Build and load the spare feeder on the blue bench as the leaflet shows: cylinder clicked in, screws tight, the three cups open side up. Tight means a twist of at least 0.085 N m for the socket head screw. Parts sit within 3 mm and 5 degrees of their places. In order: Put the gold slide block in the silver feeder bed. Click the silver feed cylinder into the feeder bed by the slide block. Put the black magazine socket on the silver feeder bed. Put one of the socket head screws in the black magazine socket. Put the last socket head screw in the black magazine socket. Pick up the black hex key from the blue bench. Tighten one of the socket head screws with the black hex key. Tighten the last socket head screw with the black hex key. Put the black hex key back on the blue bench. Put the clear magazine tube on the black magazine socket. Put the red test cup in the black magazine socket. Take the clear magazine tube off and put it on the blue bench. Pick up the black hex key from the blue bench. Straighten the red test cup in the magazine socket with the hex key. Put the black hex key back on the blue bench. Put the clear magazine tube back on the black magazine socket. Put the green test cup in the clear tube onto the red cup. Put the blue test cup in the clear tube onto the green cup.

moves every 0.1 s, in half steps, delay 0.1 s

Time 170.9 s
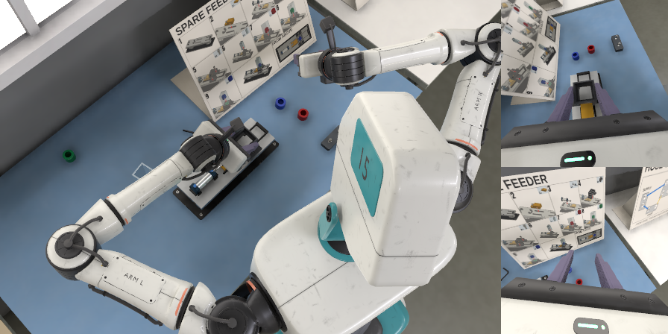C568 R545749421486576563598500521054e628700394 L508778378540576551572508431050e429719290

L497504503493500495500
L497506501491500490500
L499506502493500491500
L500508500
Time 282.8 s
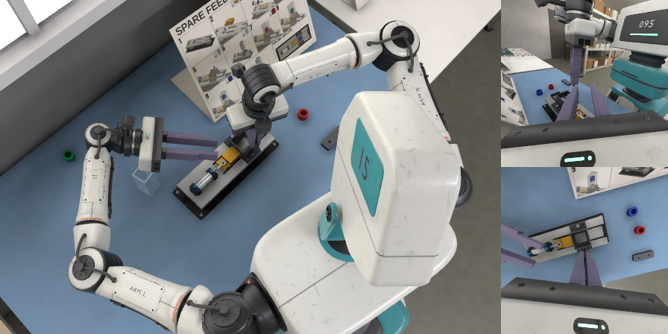C568 R512769371500600500598500518004e582704397 L490760362598518501505475403029e432745287

R500500500500606500500
R500500500500606500500
R500500500500600500500
R500500500500562500500
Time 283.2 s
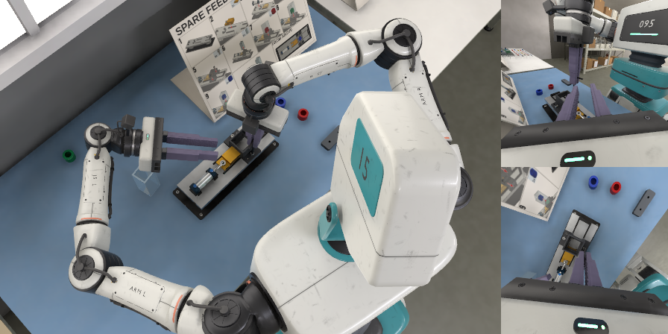C568 R512769371500600500580500441004e583702397 L490761362598518501505475403029e432745287

R500500500500520500500
hold
R500500500500500500500
hold
R500496500500498500500
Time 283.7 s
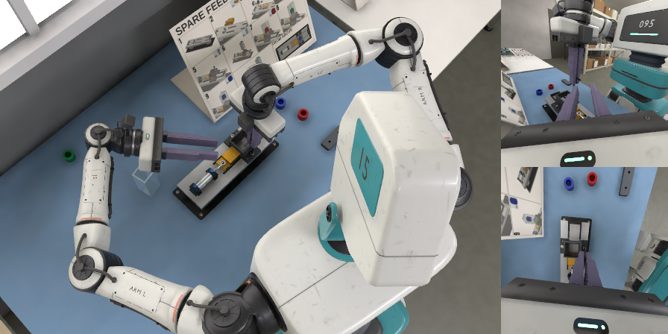C568 R512769371500600500568500427004e583702397 L490760362598518501505475403029e432745287

R500492500500496500500
R500490500500492500500
R500494500500482500500
R500498500500448500500
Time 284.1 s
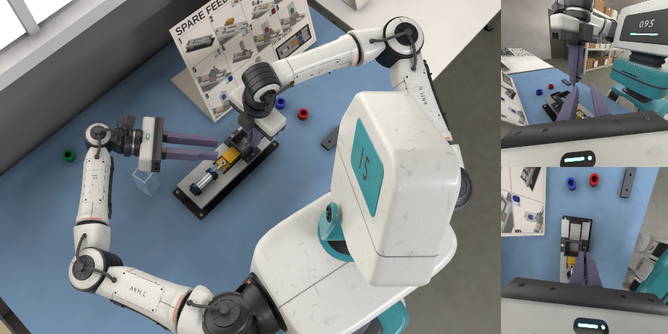C568 R512767371500600500574500433004e583701397 L490760362598518501505475403029e432745287

R500500500500412500500
R499500502500398500500e499508502
R500502500500396500500
R500502500502396501500
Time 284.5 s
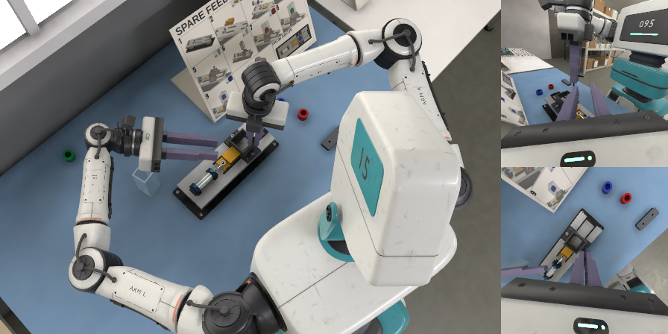C568 R512767371500600500600500499004e582704397 L490760362598518501505475403029e432745287

R500500500502396501500
R500498500500396500500
R500500500500394500500
R500500500500394500500
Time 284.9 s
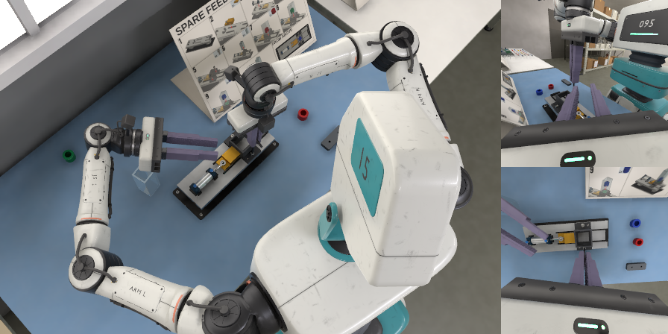C568 R512767371500600500569500572004e582707398 L490761362598518501505475403029e432745287

R500500500500396500500
R500500500500396500500
R500500500500394500500
R500500500500394500500
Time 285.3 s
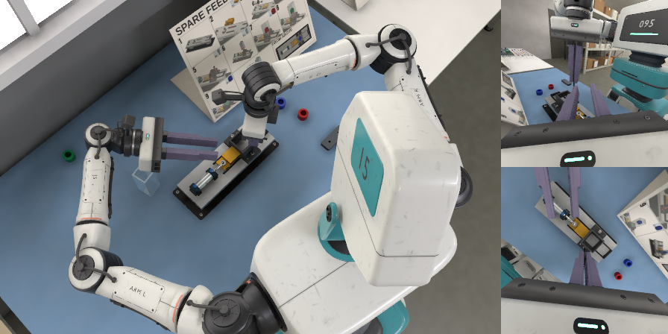C568 R512767371500600500496500600004e582709398 L490761362598518501505475403029e432745287

R500500500500396500500
R500500500500396500500
R500500500500394500500
R500500500500394500500e498502499
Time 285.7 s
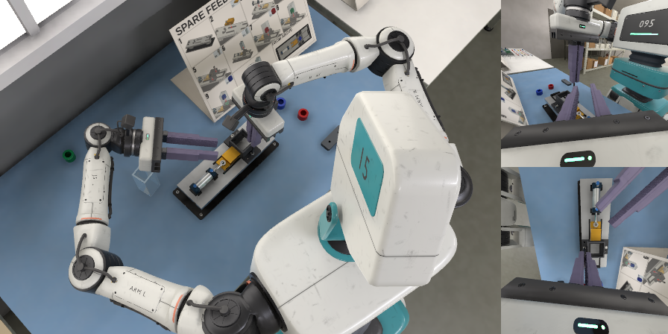C568 R512767371500600500425500566004e582712398 L490761362598518501505475403029e432745287

R500500500500396500500
R500500500500396500500
R500500500500394500500
R500500500502394501500
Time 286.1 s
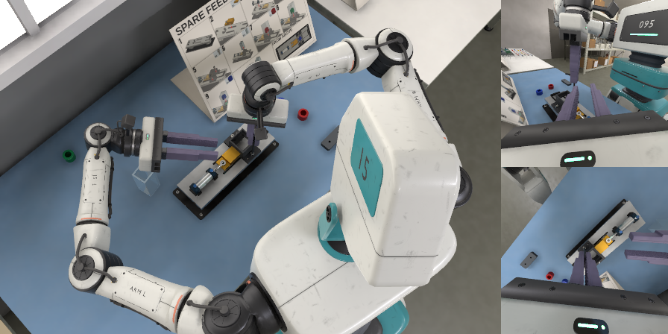C568 R512767371500600499400500490004e581713398 L490760362598518501505475403029e432745287

R500500500502396501500
R500500500501396498500
R500502500501394498500
R500502500500394500500
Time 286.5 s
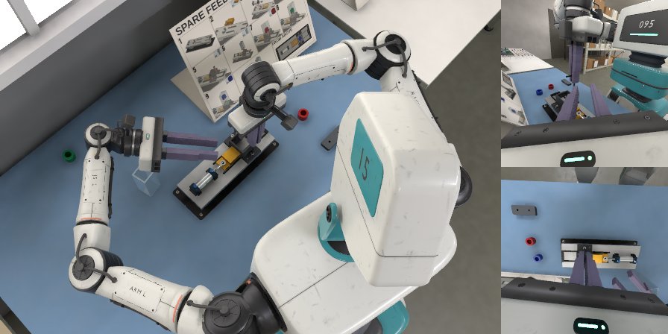C568 R512768371500600500438500421004e581715398 L490760362598518501505475403029e432745287

R501500498500402500500
R500498500500440500500
hold
R500500500
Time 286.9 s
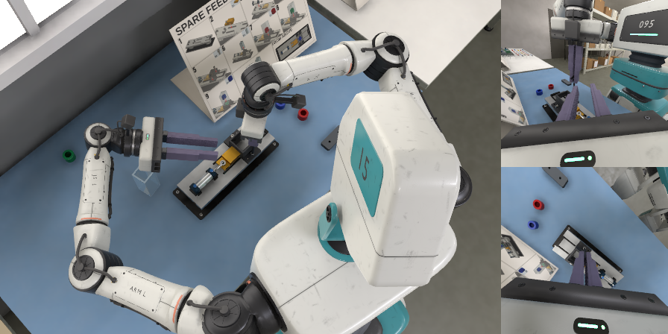C568 R512767371500600500481500402004e580716398 L490761362598518501505475403029e432746287

R500500500500500500500
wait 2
R500502500
hold
R498504499
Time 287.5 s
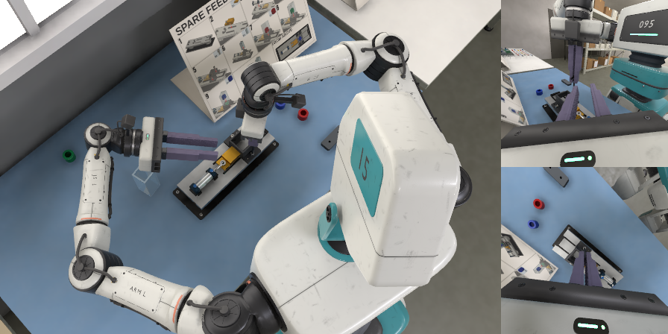C568 R512768371500600500481500402004e580716398 L490761362598518501505475403029e432746287

R498504499
R500506500
R500506500
hold
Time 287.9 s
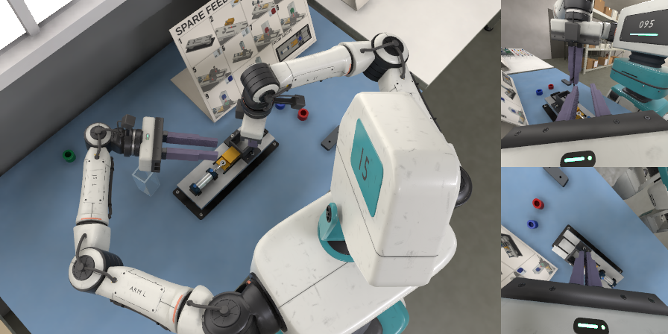C568 R512769371500600500481500402004e580716398 L490760362598518501505475403029e432746287

R500502500
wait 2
R500500500500544500500
R500500500500590500500e502492501
R500500500500606500500
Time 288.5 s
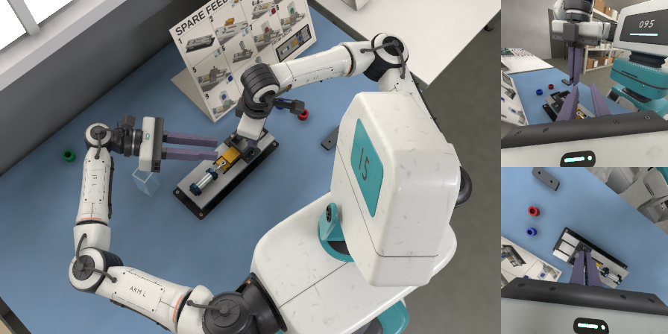C568 R512769371500600500449500414004e580715398 L490760362598518501505475403029e432745287

R500500500499606502500
R500500500499606502500
R500500500500606500500
R498500499500606500500e501486498
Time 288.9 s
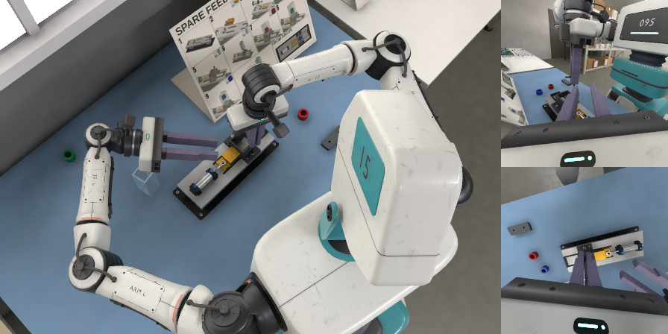C568 R512769371500600500402500479004e581714398 L490761362598518501505475403029e432745287

R500500500500606500500
R500500500500606500500
R500500500499606502500
R500500500499608502500
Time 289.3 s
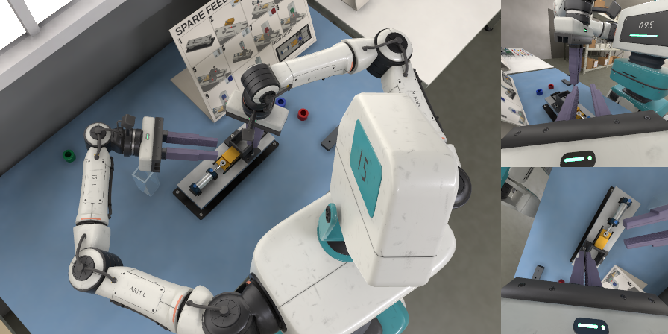C568 R512769371500600500418500557004e581712398 L490760362598518501505475403029e432746287

R500500500500608500500
R498500499500606500500
R500500500500606500500
R500500500499606502500
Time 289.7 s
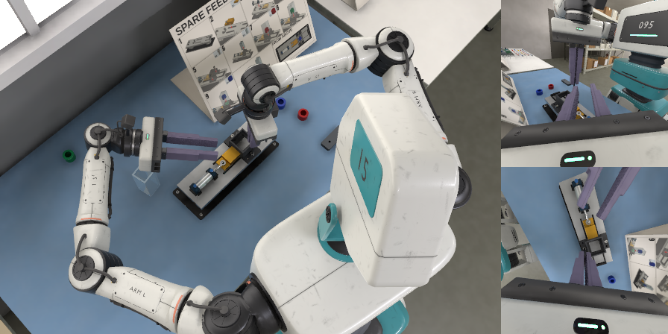C568 R512769371500600500486500599004e581710398 L490760362598518501505475403029e432746287

R500500500499606502500
R498500499500606500500
R498500499500606500500
R500500500499606502500
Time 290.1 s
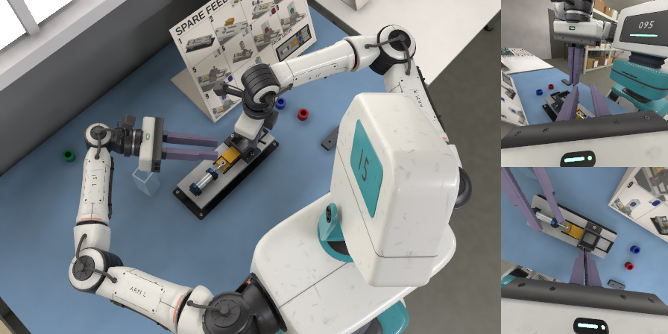C568 R512769371500600500563500578004e582709398 L490761362598518501505475403029e432746287

R500500500499608502500
R500500500500608500500
R498500499500606500500
R500500500500606500500
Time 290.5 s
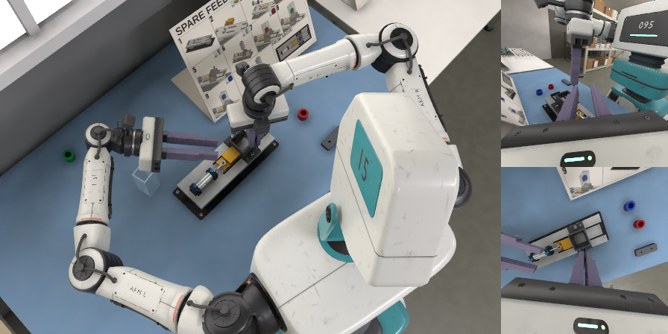C568 R512769371500600500600500507004e582707398 L490760362598518501505475403029e432746287

R500500500500606500500e501482498
R500500500500606500500
R500500500500600500500
R500500500500562500500
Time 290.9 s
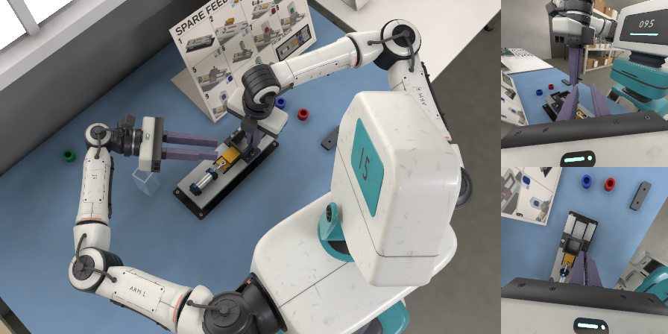C568 R512769371500600500574500433004e583703397 L490761362598518501505475403029e432745287

hold
R500500500500502500500
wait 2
R500496500
R500492500500496500500
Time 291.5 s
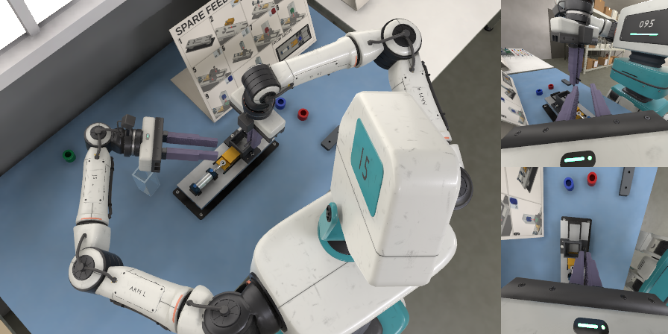C568 R512769371500600500568500427004e583703397 L490761362598518501505475403029e432745287

R500490500500492500500
R500494500500482500500
R500498500500448500500
R500500500500412500500
